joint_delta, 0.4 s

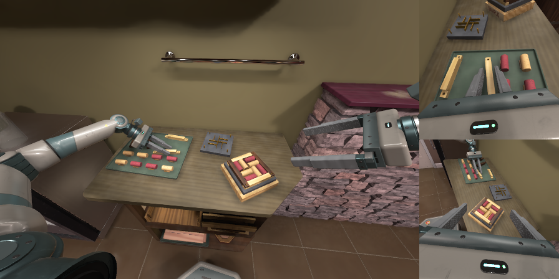R joints 56 52 -18 138 -83 86 7, 475 -167 1098, 35 68 -65, 92 -39 8, 128. L joints 49 69 -57 91 -58 62 -72, 595 364 829, 17 -73 -66, -97 -23 0, 32. Torso joints 634. Base. Camera 136 21 1367, 73 18 -66, 24 -97 0

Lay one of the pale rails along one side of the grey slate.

L503500498501495502505474 B500500500
